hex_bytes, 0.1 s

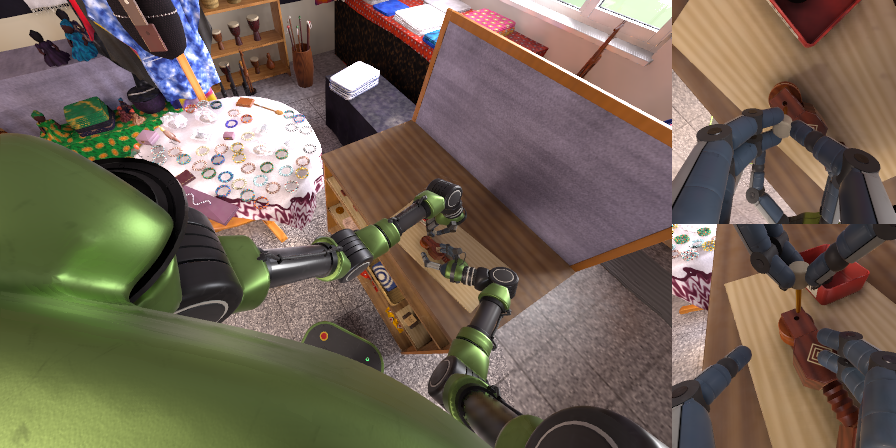R 366 819 339, -25 57 79, 95 -2 32, 62, tips 0 -40 145, 12 39 147, -12 39 147. L 367 772 399, -5 100 1, 99 5 -12, 4, tips 0 13 144, 12 -9 146, -12 -9 145. Base. Camera 890, 0 87 49, 100 0 0

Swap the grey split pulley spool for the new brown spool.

8008008008008008008258008008008008008008008008008077FE8248297DE801FFF800800800800800800800800800800800800
